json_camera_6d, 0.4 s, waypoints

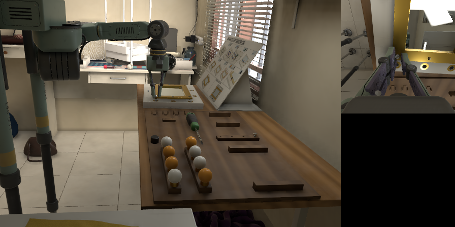R -58 -87 1178, -5 94 33, 99 0 14, 12. Base. Camera 366, 5 -94 -33
{"arm": {"position": [-0.058, -0.087, 1.178], "rotation": [-0.134, -0.329, 0.935, 0.990, 0.002, 0.143], "gripper": 0.012}, "base": [0.000, 0.000, 0.000]}

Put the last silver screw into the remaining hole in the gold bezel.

{"arm": {"position": [-0.058, -0.089, 1.177], "rotation": [0.630, -0.225, 0.743, 0.775, 0.246, -0.583], "gripper": 0.013}, "base": [-0.001, 0.000, 0.000]}
